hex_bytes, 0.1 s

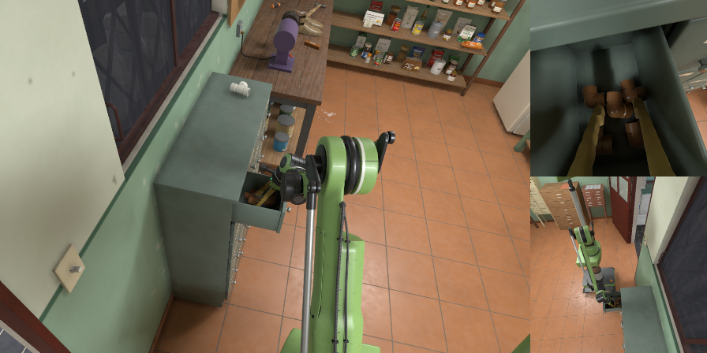R 103 1111 879, -41 91 8, 16 -1 99, 55. Camera 1151, 9 74 67, 99 -12 0

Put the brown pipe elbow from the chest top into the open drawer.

83680178C8087F680BD85
